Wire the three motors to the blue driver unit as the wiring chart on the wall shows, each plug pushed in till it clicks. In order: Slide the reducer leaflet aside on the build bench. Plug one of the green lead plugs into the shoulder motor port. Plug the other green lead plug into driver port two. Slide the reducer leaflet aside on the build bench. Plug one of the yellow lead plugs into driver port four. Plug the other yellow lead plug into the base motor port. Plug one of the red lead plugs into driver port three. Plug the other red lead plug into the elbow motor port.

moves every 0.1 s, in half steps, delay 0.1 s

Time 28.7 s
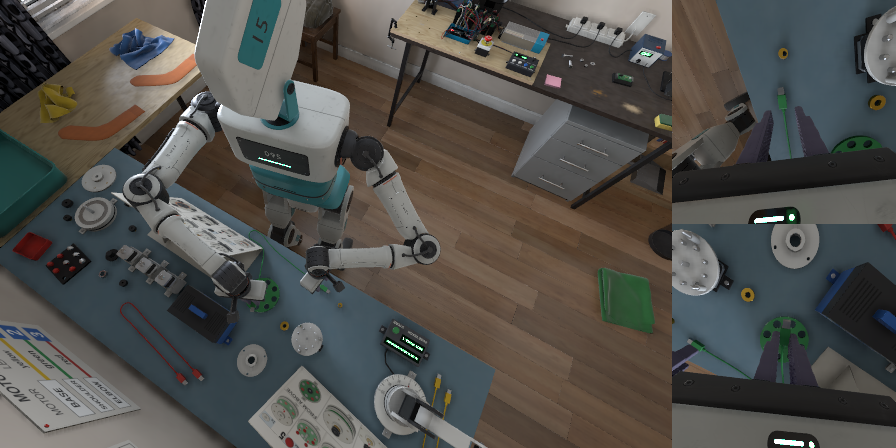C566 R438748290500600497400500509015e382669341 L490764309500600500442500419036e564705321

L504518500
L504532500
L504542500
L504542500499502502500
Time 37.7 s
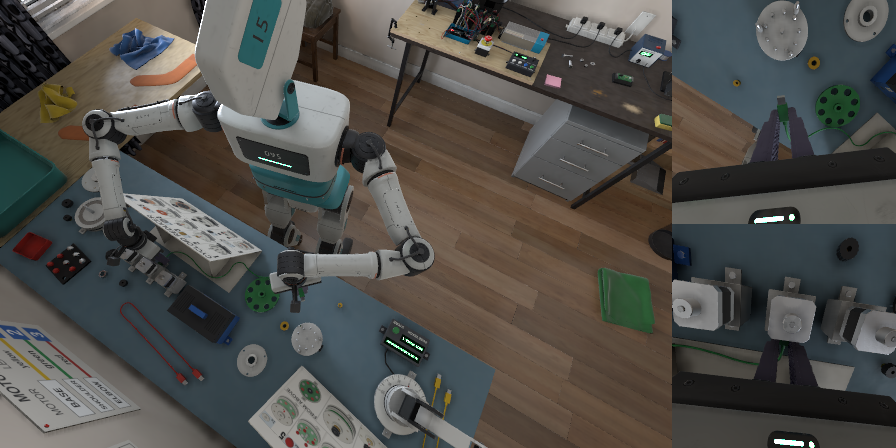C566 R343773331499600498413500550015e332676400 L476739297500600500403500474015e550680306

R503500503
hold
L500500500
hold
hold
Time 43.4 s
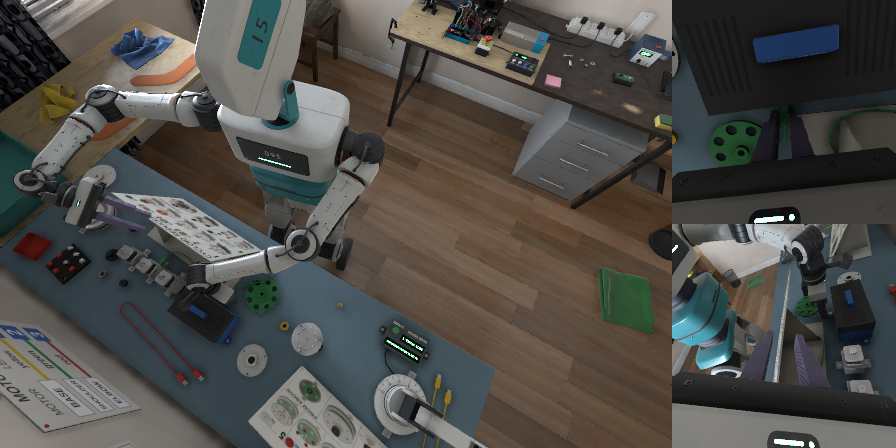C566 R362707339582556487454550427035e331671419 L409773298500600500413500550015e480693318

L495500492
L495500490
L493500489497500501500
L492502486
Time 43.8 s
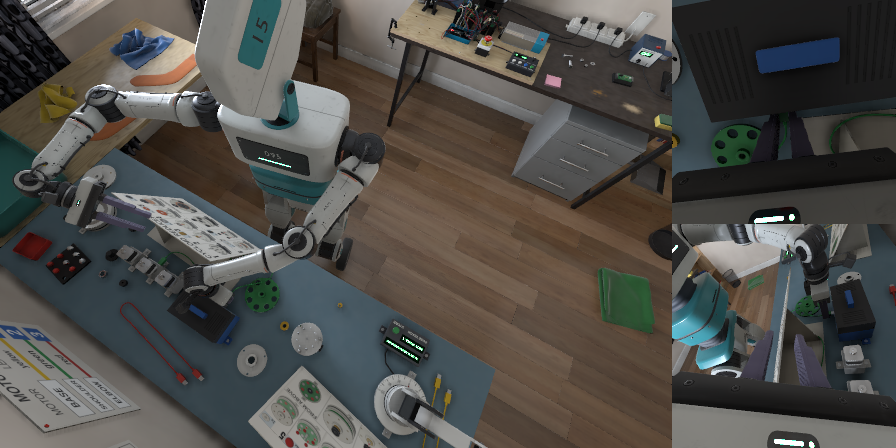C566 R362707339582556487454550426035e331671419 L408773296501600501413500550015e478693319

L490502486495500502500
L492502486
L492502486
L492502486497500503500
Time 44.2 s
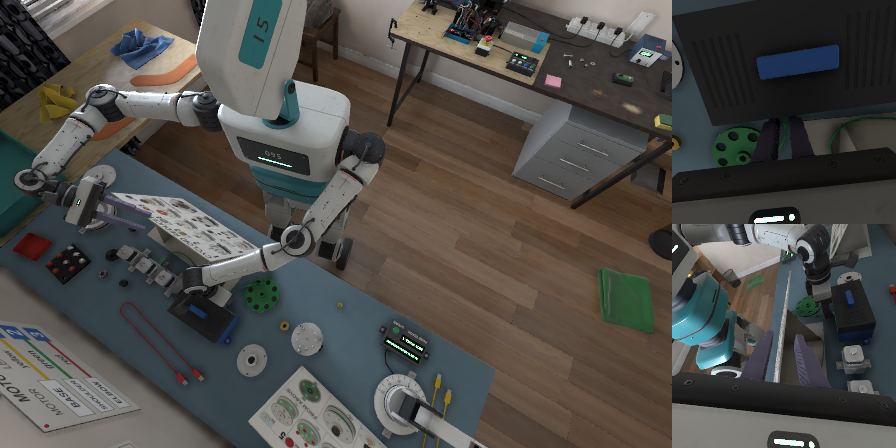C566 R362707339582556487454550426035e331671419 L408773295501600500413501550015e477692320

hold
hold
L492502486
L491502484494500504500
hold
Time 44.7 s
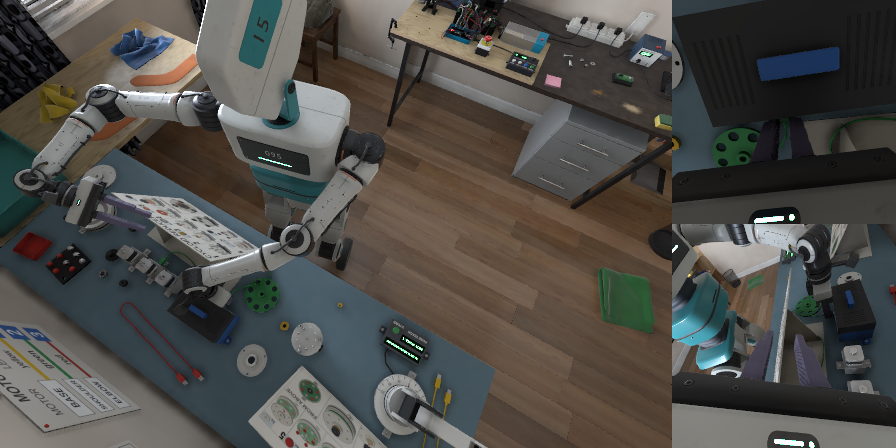C566 R362707339582556487454550426035e331671419 L407773295501600500413501550015e476692320

hold
L493502489
L492502486497500503500
hold
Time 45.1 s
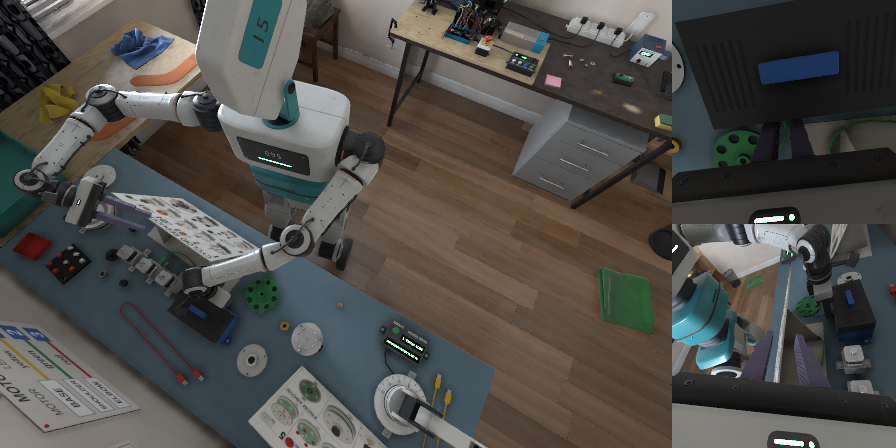C566 R362707339582556487454550426035e331671419 L407773294500600499413501550015e476692320

hold
L493502489
L496500494497500501500
L499500497499500502500
L501500503502500501500
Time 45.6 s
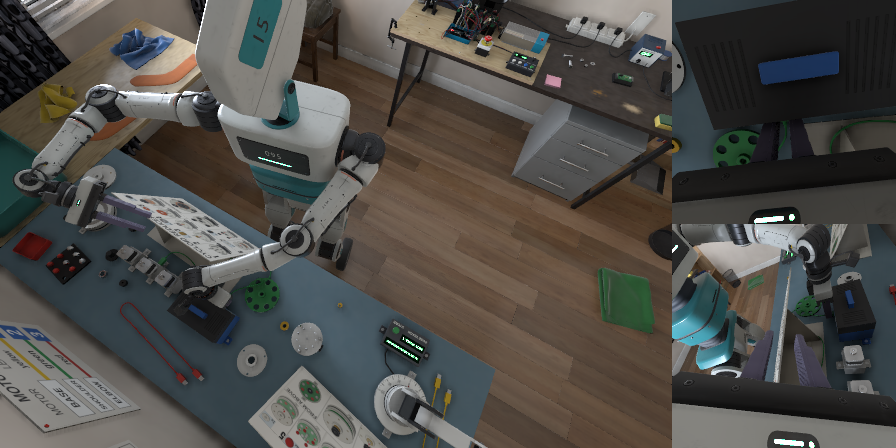C566 R362707339582556487454550426035e331671419 L407773294500600499413501550015e476692320

L502500505
L504500508503500499500
L505500510
hold
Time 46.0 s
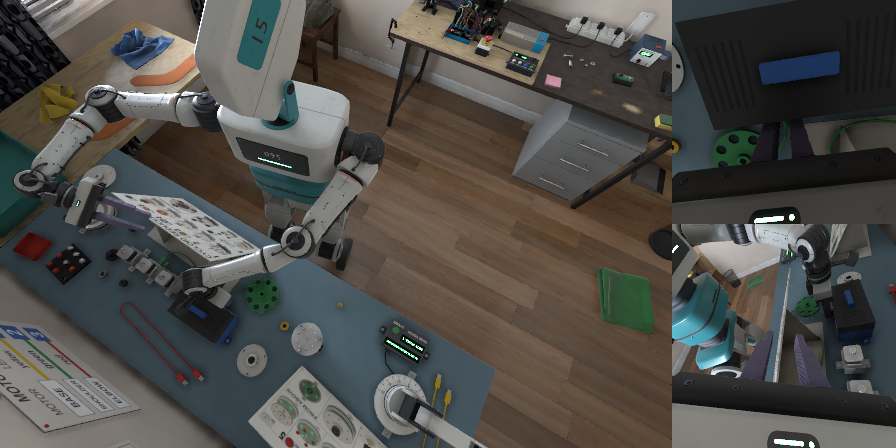C566 R362707339582556487454550427035e331671419 L407773294499600499413500550015e477692320

hold
hold
L500498500500500500500
hold
hold
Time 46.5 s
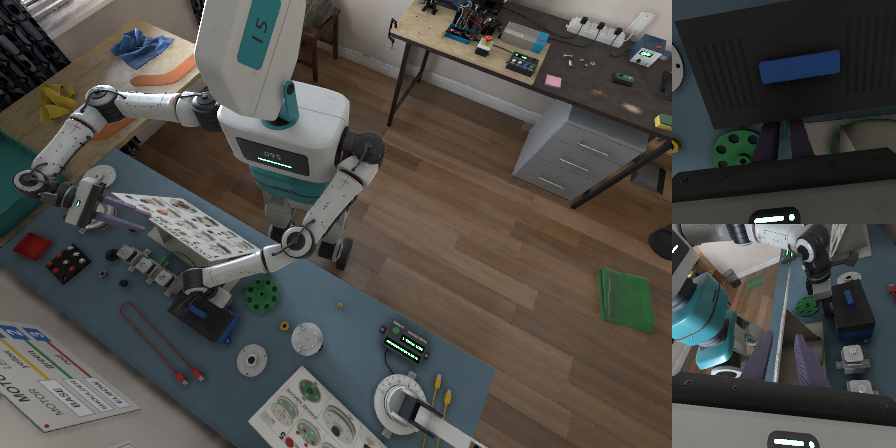C566 R362707339582556487454550427035e331671419 L407773295499600499413500550015e478692320

hold
L500500500
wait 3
L500500500500500500517
L502500505503500499500
L504500508
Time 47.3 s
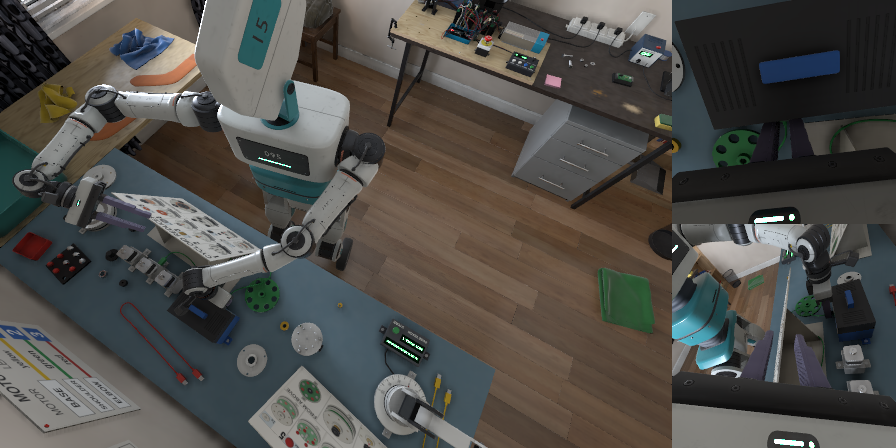C566 R362707339582556487454550427035e331671419 L407773295499600499413500550015e477692320

hold
hold
L501498503501500498500
L500500500
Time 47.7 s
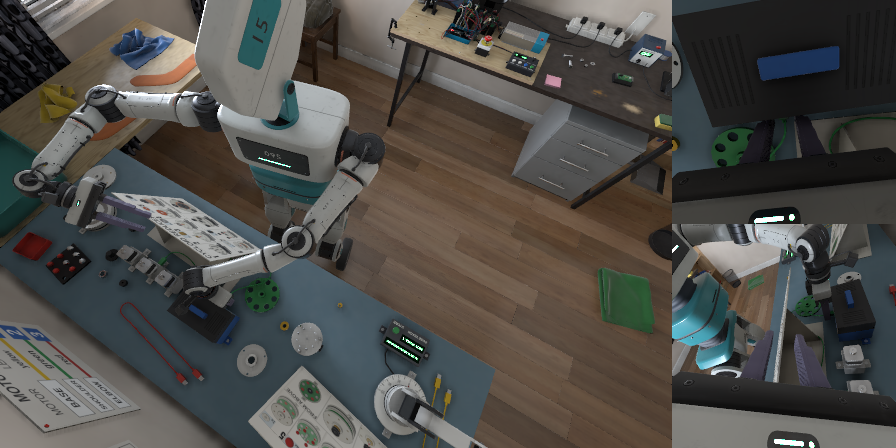C566 R362707339582556487454550427035e331671419 L407773296500600500413500550032e478693319

hold
hold
hold
R506504500500500500495 L500492500
R513510499 L502480501
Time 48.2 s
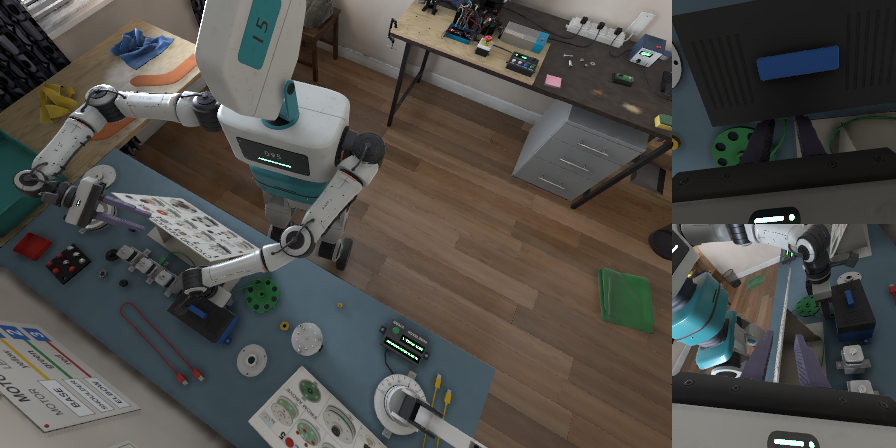C566 R362707339582556487454550427035e331671419 L407773296500600501413500550032e477692320

R525516496 L503464503
R534522495 L502450505
R536524494 L503442503500502500500
R534522495 L507444505500504500500
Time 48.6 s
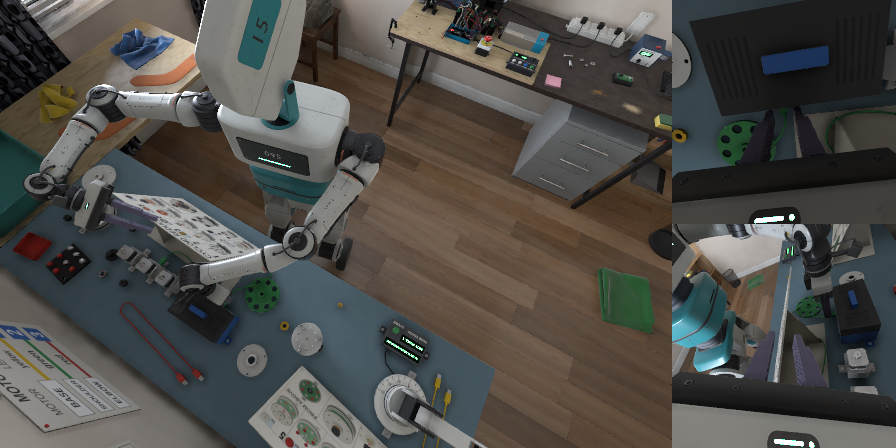C566 R367711338582556487454550426030e331671420 L408765296500600500413500550032e479689317

R527520495 L516454502499510502500
R522516498498500499470 L525464495499516502500
R516508497 L536476490499524504500
R507504498500502500500 L543484488496530505500
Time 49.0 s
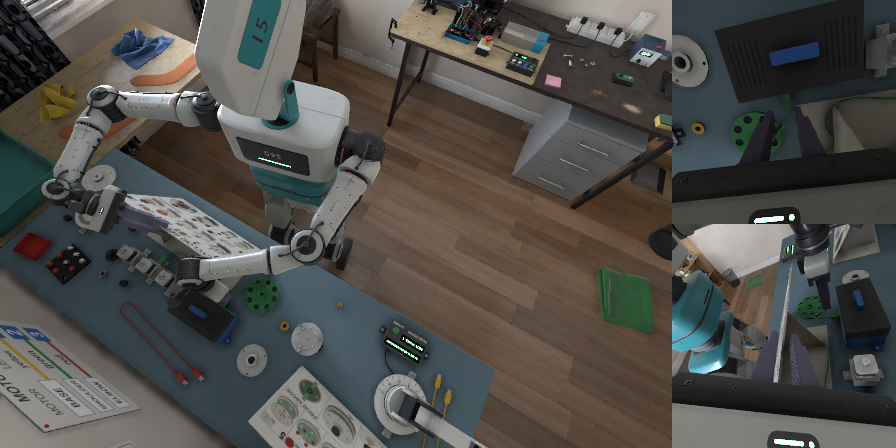C566 R374715337582556487454550426009e331672420 L411755296499600499417500556032e485684312

L545488487496532505500
L545488489496532505500
L545488489496532505500
L545488487496532505500
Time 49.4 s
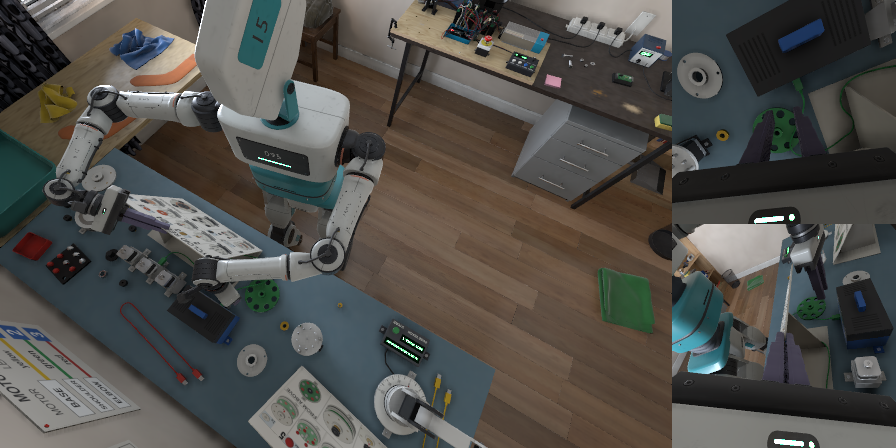C566 R374715337582556486454550426003e331672420 L421752293494600497433499574032e499683306

L544490486496532505500
L538490489497528503500
L528492493499522502500
L518494496499514502500
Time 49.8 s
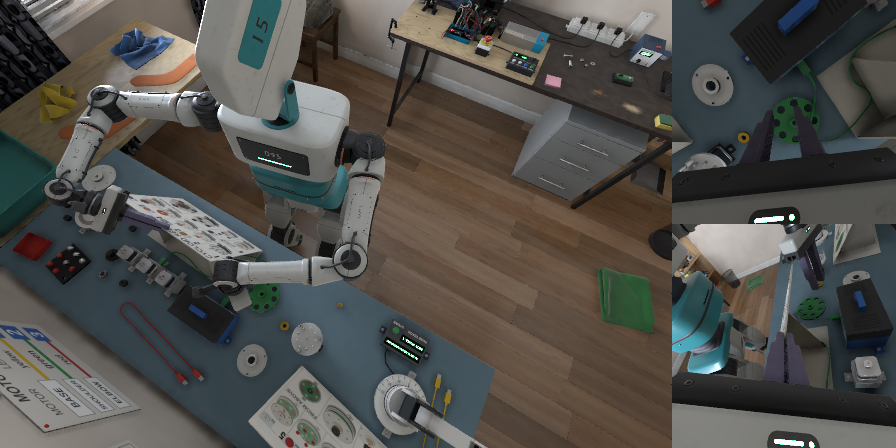C566 R374715337582556486454550426003e331672420 L430749291489599495452500588032e512683303

L510498497
hold
hold
hold
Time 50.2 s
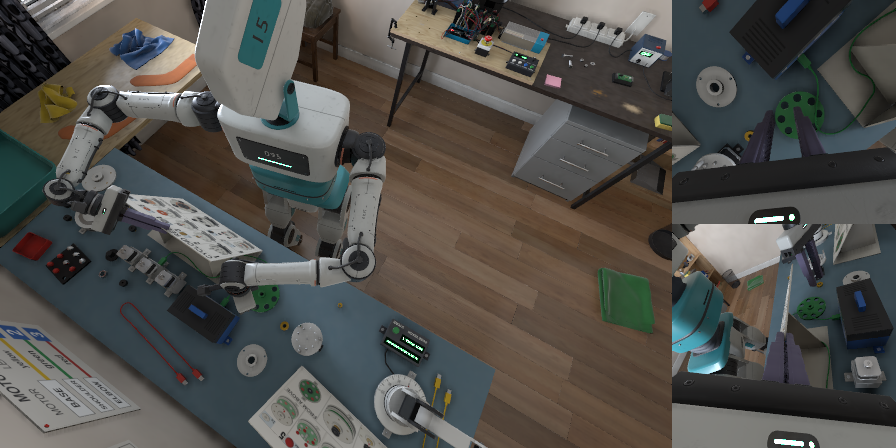C566 R374715337582556486454550426003e331672420 L433748290488599495457499590032e515682302

R502504501500500500500 L504500500501506498504
R503502503500498500500 L509500499501512498500
R505502508500496500500 L517498500501518496500
R508502514500494500500 L523496500502526494500
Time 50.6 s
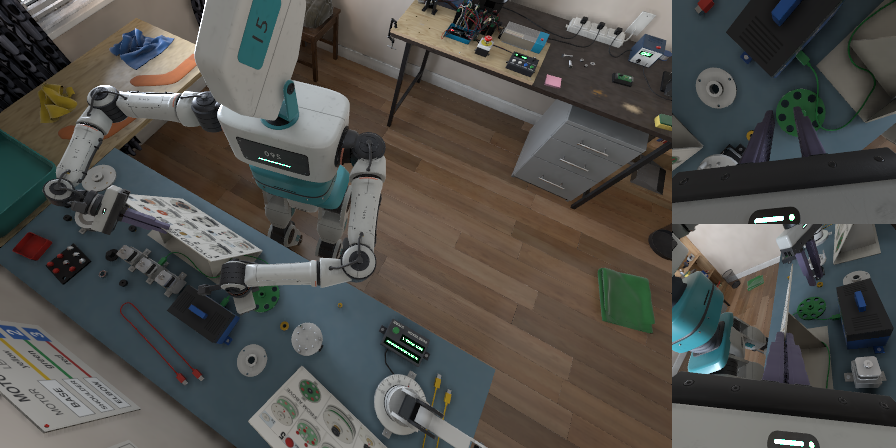C566 R374715338582555487454550426003e331672420 L434748290489599496463499593032e516682302

R506500517 L528496500500530494500
R504500517500496500500 L528496500500532494500
R503500510500496500500 L530496500500534494500
R500500504500498500527 L530496499502534494500
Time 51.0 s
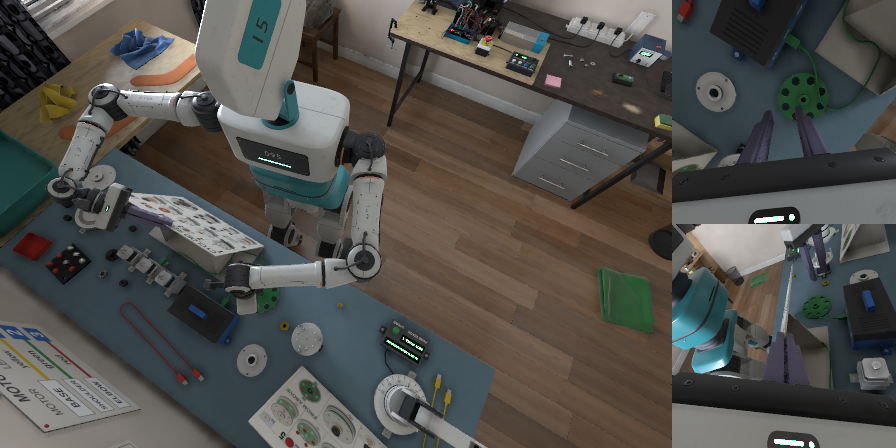C566 R376715341583555489457550425003e331672422 L440747290493600499486500599036e519681302

L530496499502534494500
L528496500501532492500
L528496500501530492500
L526496499500528494500
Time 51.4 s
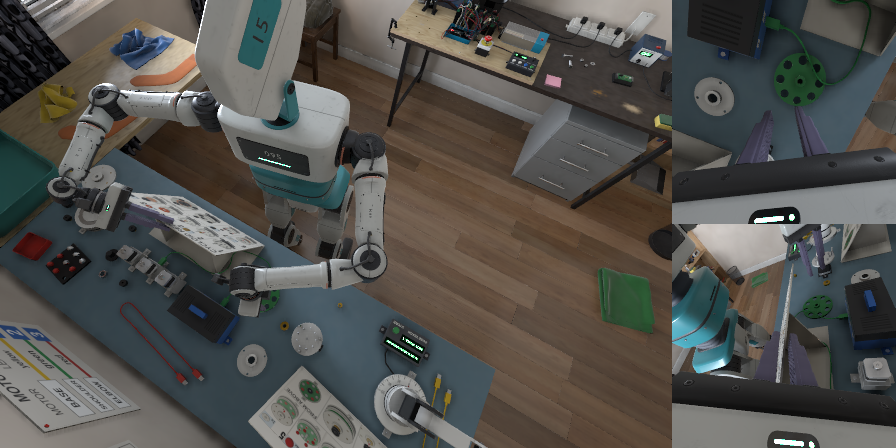C566 R376715341583555489457550425026e331672422 L446746290498600501511499599036e522680301

L520496499501522496500
L513498500501514498500
L506500500501506498500
hold
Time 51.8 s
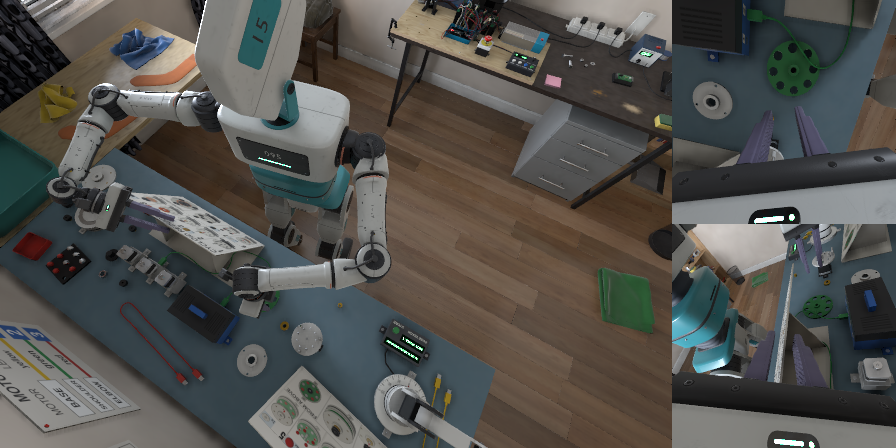C566 R376715341583555490457550425030e331672422 L450746290500600501525499597036e524679301

hold
R496496500 L501500498498504499500
R489492500 L504498500498508499500
R480486503 L509498499498514499500
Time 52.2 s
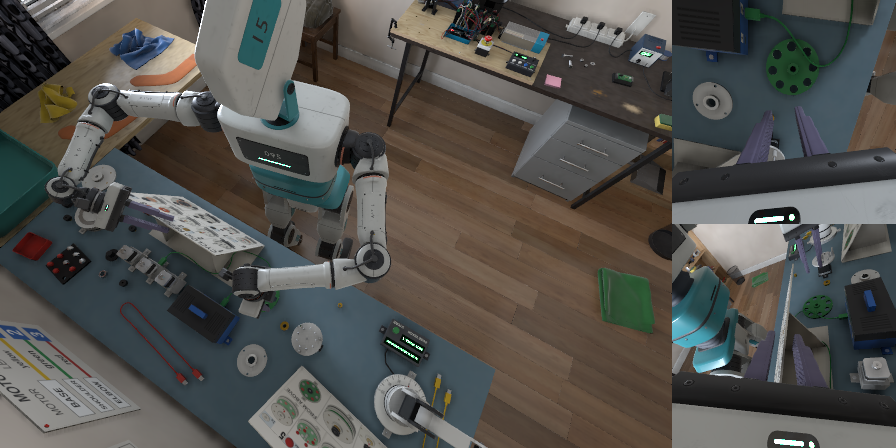C566 R375715341583555490457550425030e331672422 L451746290501600501528499596036e524679301

R471480504 L513498499497520497500
R464472506499498502500 L516498497497526497500
R464466506497498501500 L518498498496532494500
R476464508494500504500 L520498497496536494500
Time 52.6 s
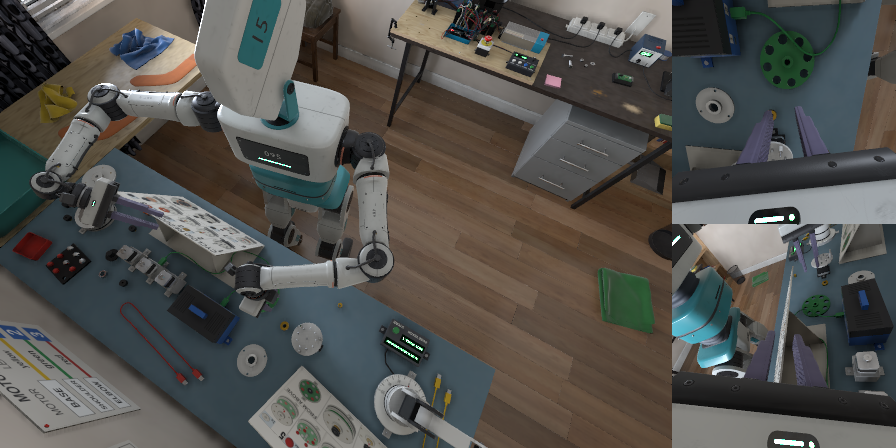C566 R368709342582556490457549424030e331672422 L454745289503600498543500590036e526678301

R492464510492500505500 L522496498496536494500
R515462512486500508500 L522496498495536496500
R534462513481500510500 L520496497495536496500
R548460514479500511500 L520496497496536494500
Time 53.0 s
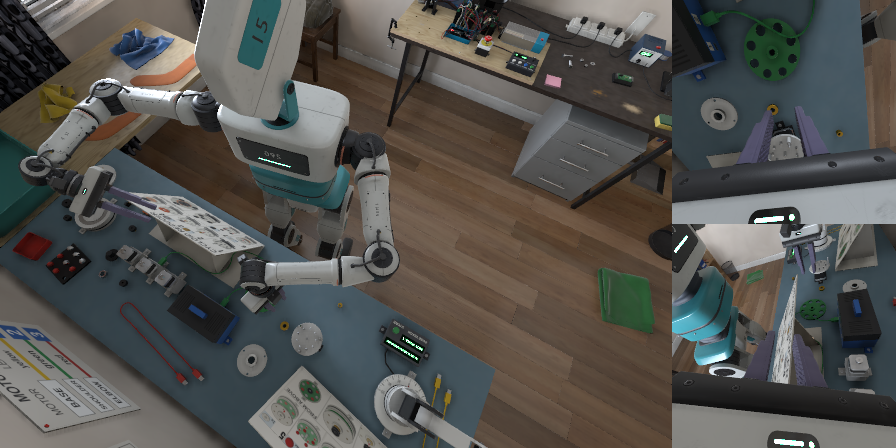C566 R369701344579559485455540420030e332671426 L458745288505600493567501574036e529676301

R556460515479500511500 L520496497494536493500
R558460515477500511500 L520498497494536493500
R558462515476500512500 L520498497495534496500
R556462515477500511500 L520496497495534496500
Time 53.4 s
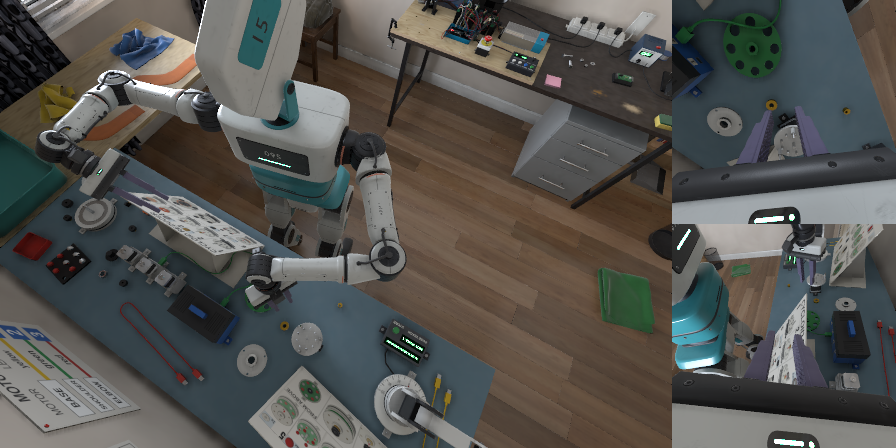C566 R381693347573563474451521415030e334671436 L463744288507599487585501553036e532675302

R555462514479498509500 L521496495495536496500
R545468510482498508500 L518498496495536496500
R535474509485500507500 L517498496493536495500
R525482507490500505500 L514498497492536499500
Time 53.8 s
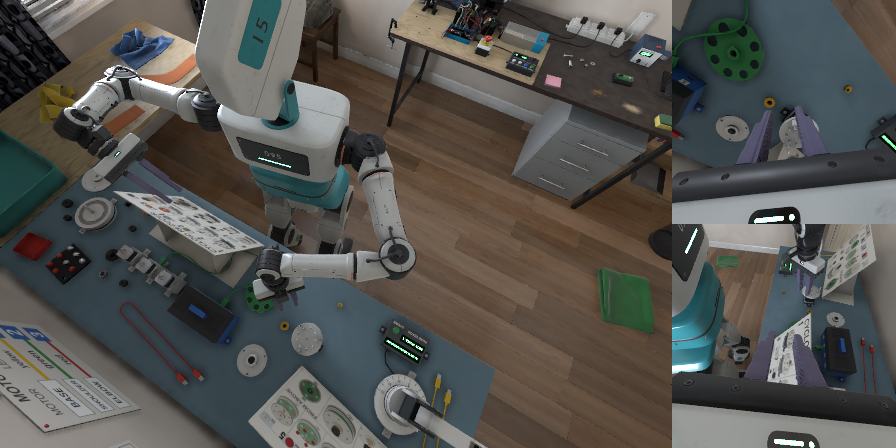C566 R392685350568564465451504413030e336672441 L467743287505598481596500528036e538673302

R516490504495500502500 L514498497491534501500
R508496501 L512498496491534501500
L510498495489536502500
L510500497489536502500
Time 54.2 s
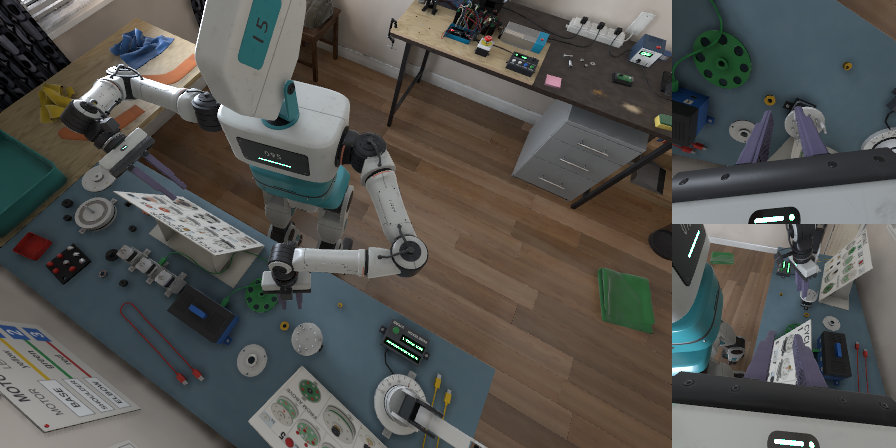C566 R395683351566564462450500413030e336672443 L470743286499596474600502501036e545673304

L511500498490534503500
L511500498490534503500
L510498497490534503500
L509498499490534503500
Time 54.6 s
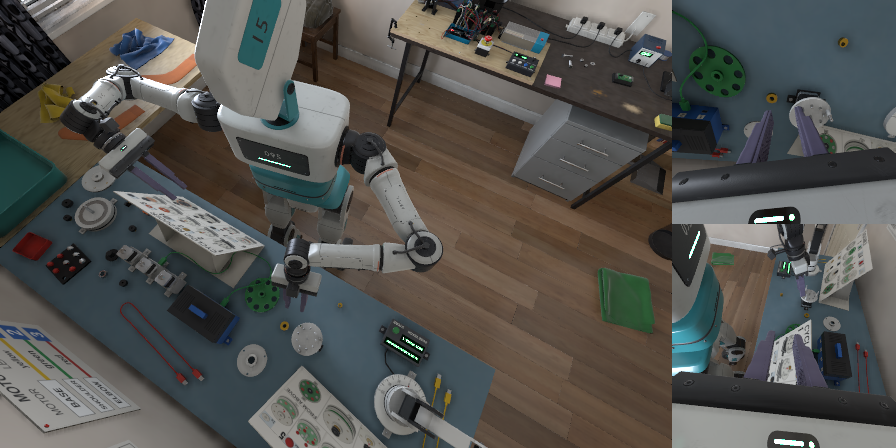C566 R395683351567564462450500413030e336672443 L472743285488594468597503474036e554673307

L511500500490536503500
L511500498490536503500
L510498497491532501500
L507498498491528501500
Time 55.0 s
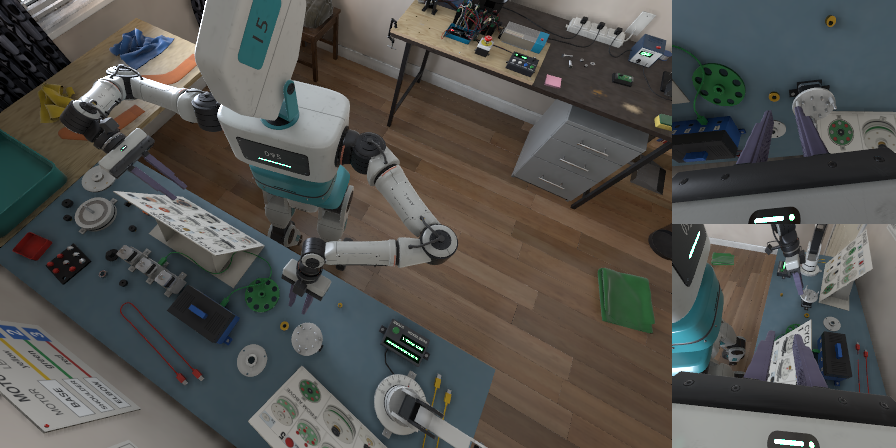C566 R395683351567564462450500413030e336672443 L474742285477591465586502449036e563674312

L506500500493522502500
L506500502496516500500
L503500499497510501500
L501500498
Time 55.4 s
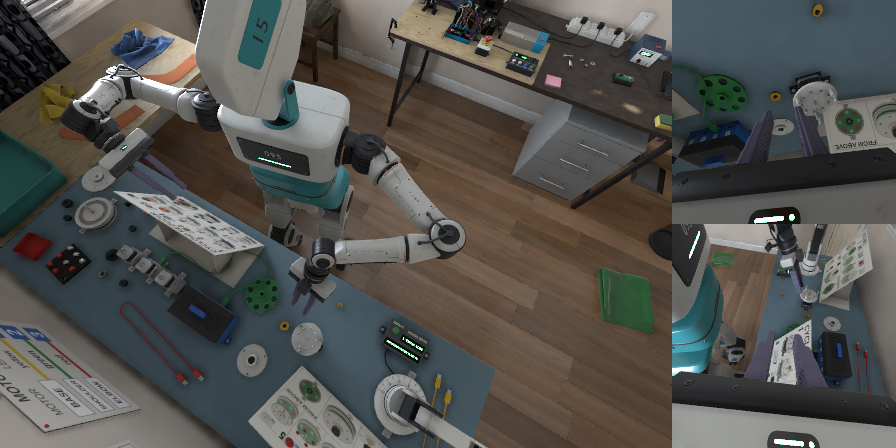C566 R395683351567564462450500413030e336672443 L476742285471589465577500437036e569674316

hold
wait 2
B500500504
B500500511
B500500519
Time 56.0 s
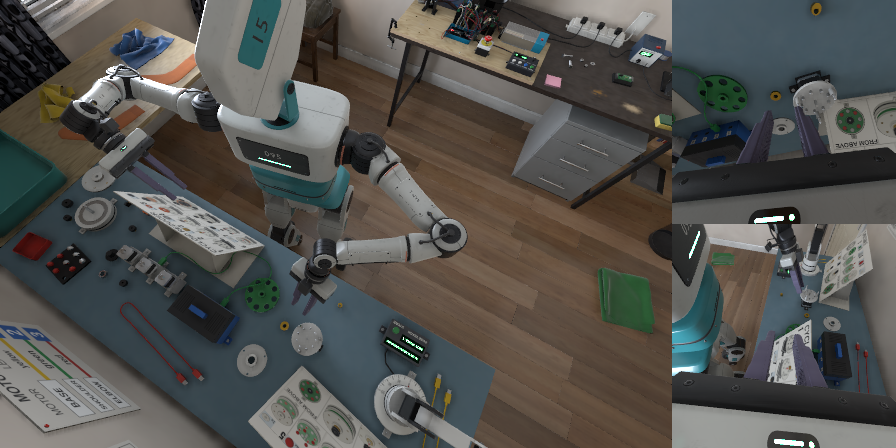C566 R395683350567564462451500413030e336672442 L476742285471589465577500436036e570674317

B500500526
L502500501 B500500533
B500500540
B500500547
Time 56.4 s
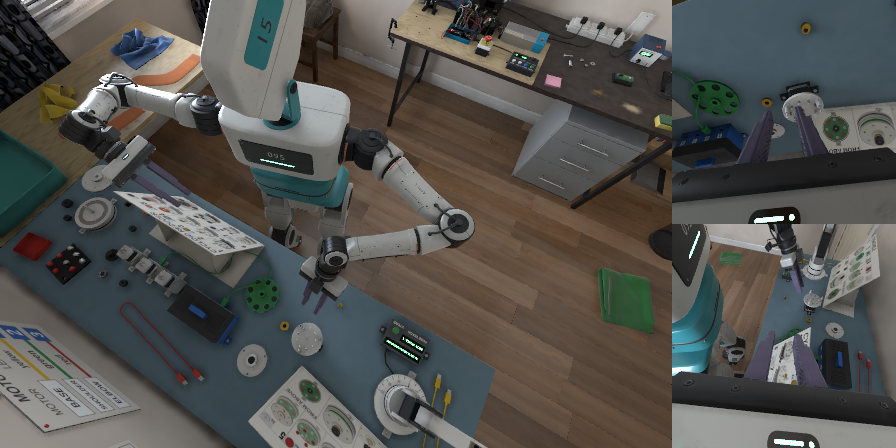C566 R400683345569564468458500409030e334672432 L486742286474589463582500442036e577674325

R501500498 B500500553
R501500498500498500500 B500500559
L502500501 B500500564
R502500501 B500500569
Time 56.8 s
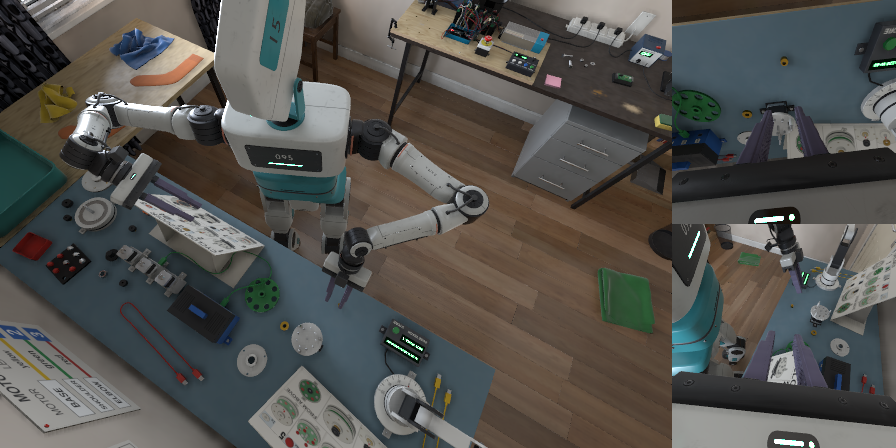C566 R411683334574564480473500404030e332672409 L505742290480589459590500456036e589674343

B500500573
B500500576
B500500578
B500500580
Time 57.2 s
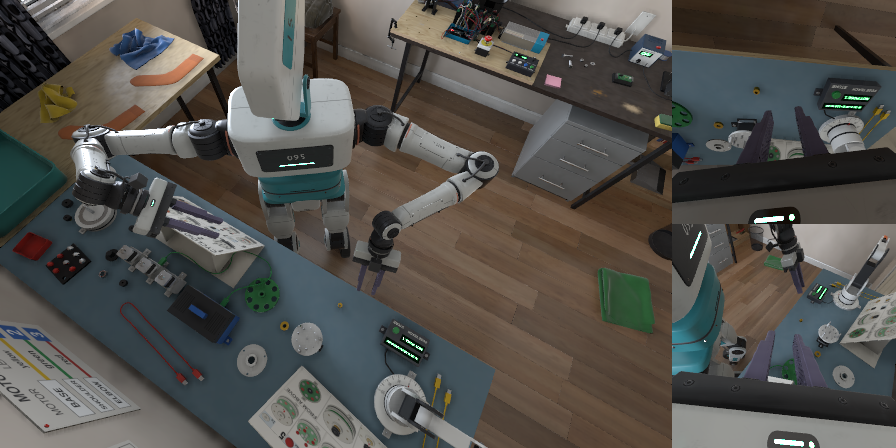C566 R429683323577564497495501400030e335672379 L531742301489589456597500477036e601674371

B500500582
B500500583
B500500582
B500500581
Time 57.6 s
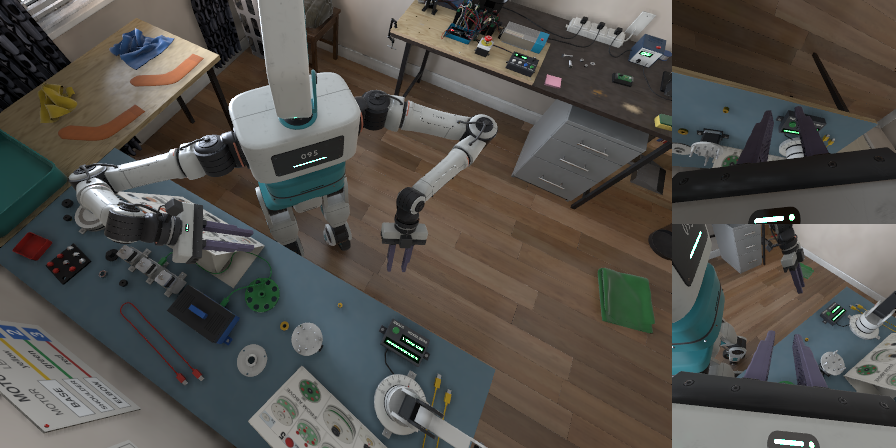C566 R451683316575564516520501402030e346672346 L555742319501589454600500502036e606674405

B500500580
B500500578
B500500574
B500500570
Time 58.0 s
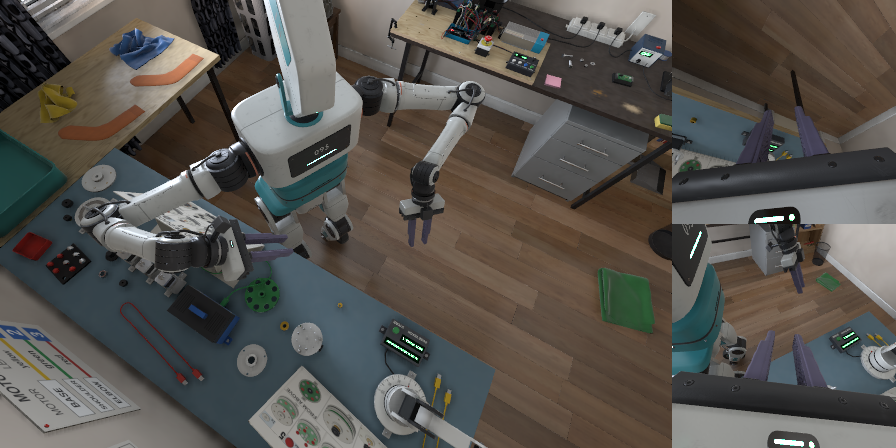C566 R474683314569564534544501410030e365672318 L575742343512589456597500526036e602674438

B500500566
B500500561
B500500556
B500500550
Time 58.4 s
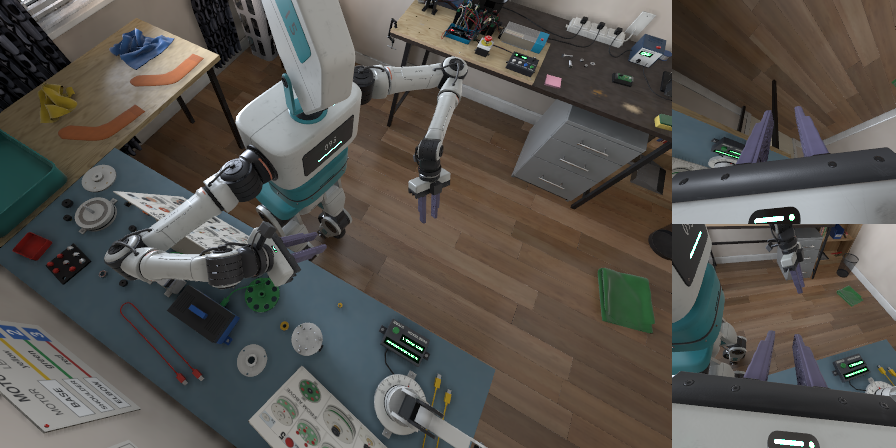C566 R494683317560564547561501421030e386672299 L586742366520589459589500545036e594674465

B500500544
L501500498 B500500537
B500500529
R498500499 B500500522
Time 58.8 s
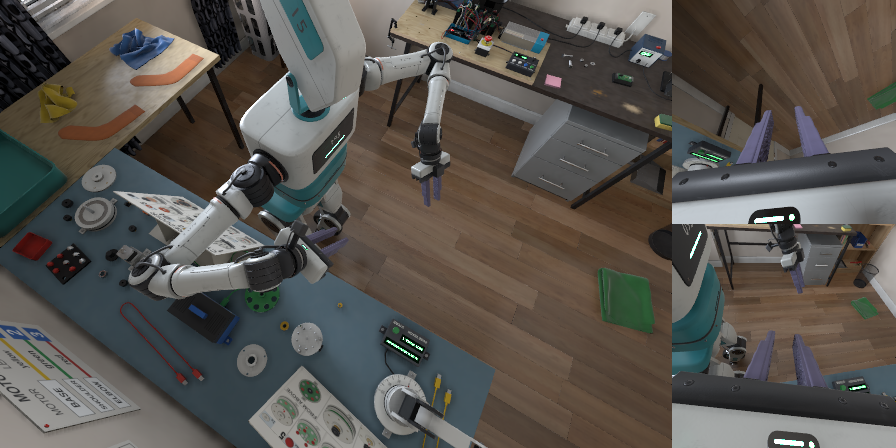C566 R506683321553564555571500430030e402672288 L591742382526589462582500557036e585674481

L498500499 B500500515
L499500497 B500500507
B503500501
R499500497 B510500500
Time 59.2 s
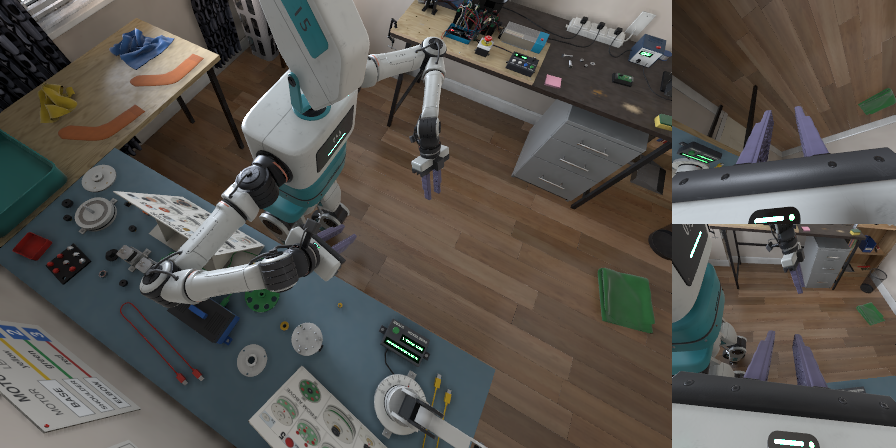C566 R510683323551564557575500433030e408672285 L592742388528589464579500561036e581674486

R501500498500502500500 B519500500
B528500500
R503500499500500500500 B536500500
B543500500
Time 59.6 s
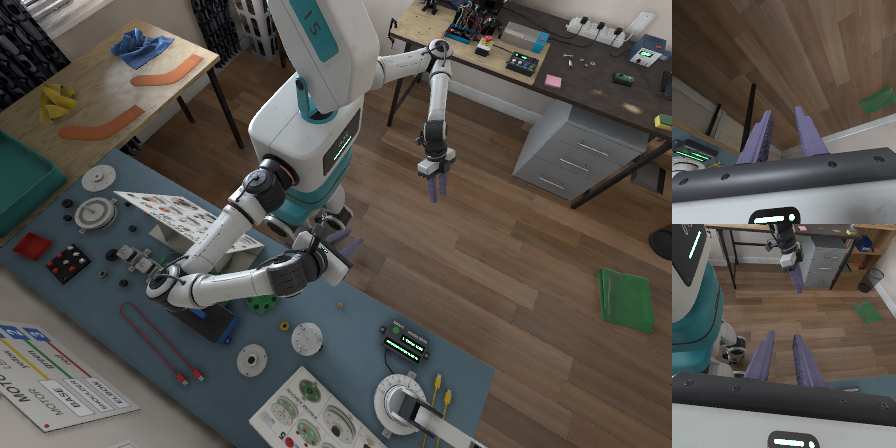C566 R516683319552564557574500433030e414672282 L598742384528589464579500561036e588674482

B550500500
R503502499 B556500500
B560500500
B564500500
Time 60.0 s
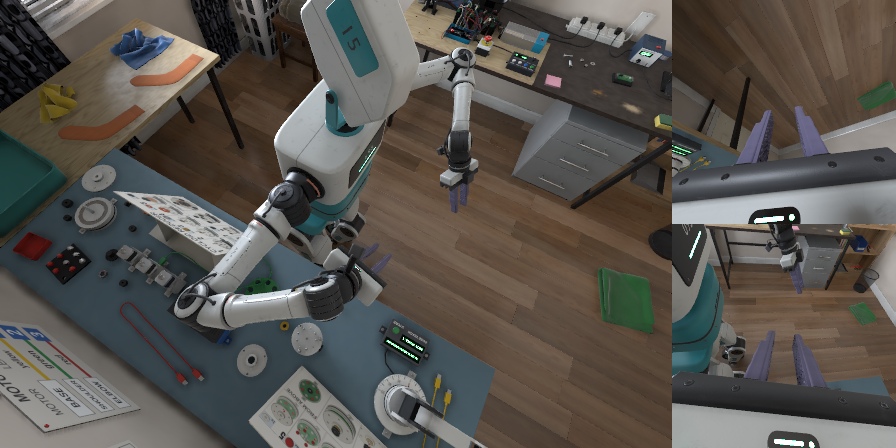C566 R535683309552564557574500433030e432672271 L617742373528589464579500561036e607674472

B567500500
B569500500
B569500500
B568500500
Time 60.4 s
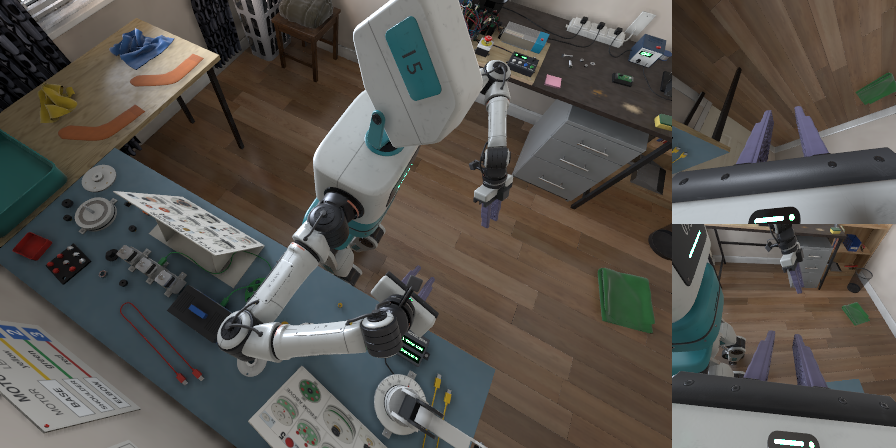C566 R560683294551564557574500433030e458672257 L642742358528589464579500561036e632674457

B566500500
B563500500
B559500500
B554500500
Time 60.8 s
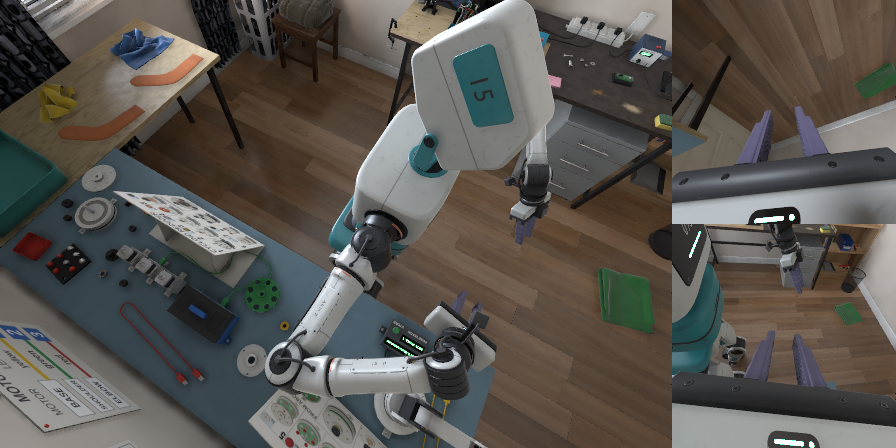C566 R586683279551564557574500433030e483672242 L668742344527589464579500561036e657674442

B548500500
B542500500
B534500500
B525500500
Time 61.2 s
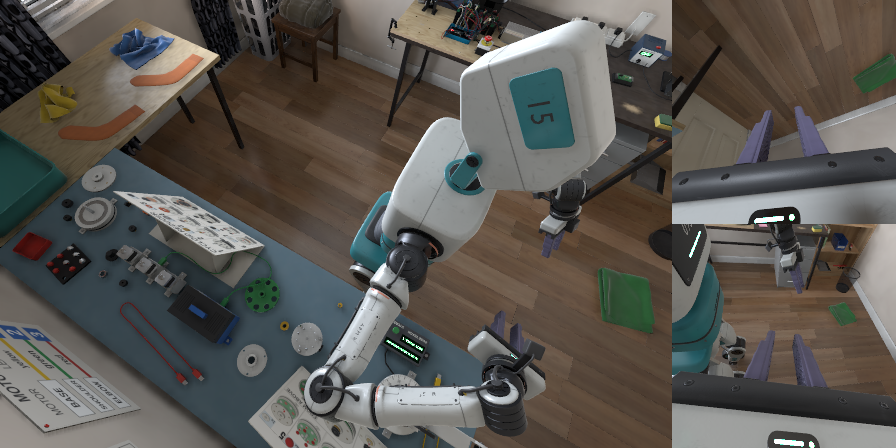C566 R605683268551564557574500433030e502672231 L687742333527589464579500561036e676674432

B516500500
B508500500
B502500497
B500500489
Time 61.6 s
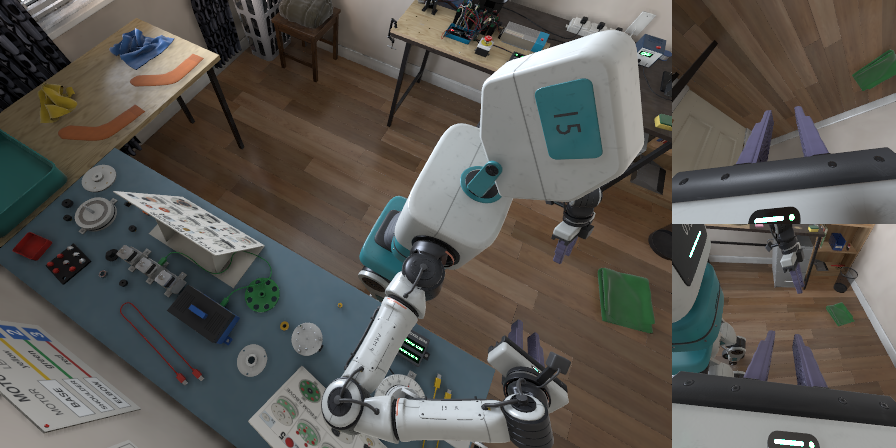C566 R612683264551564557574500433030e509672227 L694742329527589464579500561036e683674428

B500500480
B500500470
B500500461
R498500499 L498500499 B500500453
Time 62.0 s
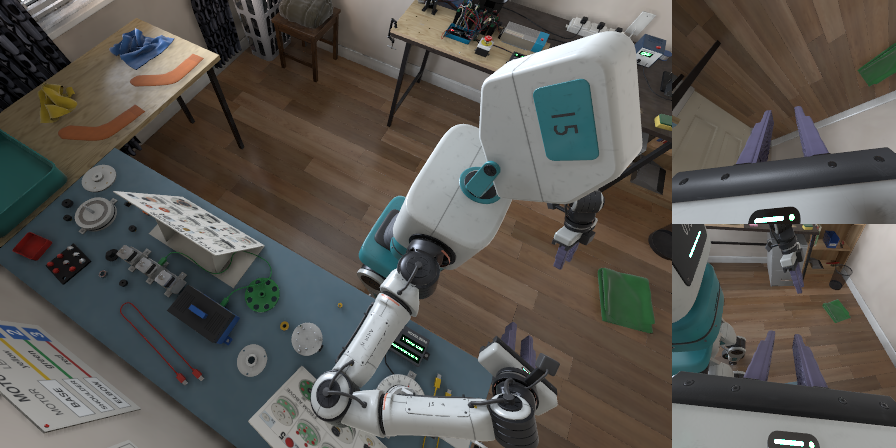C566 R607683262554564554570500429030e502672231 L692742322525589462583500556036e687674421

B501500446
R498500499 L499500497 B501500439
B500500433
B500500428
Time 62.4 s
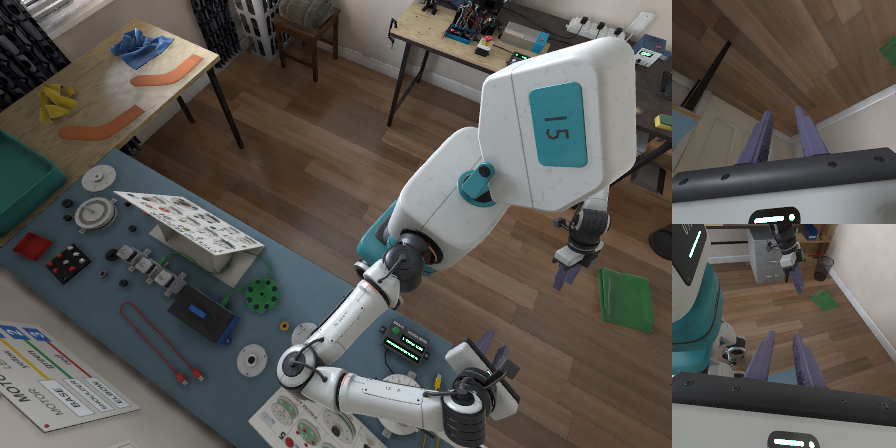C566 R592683258563564544558500418030e483672244 L686742303519589459591500542036e697674401

B500500425
B500500422
R500500500 L500500500500502500500 B500500420
B500500420
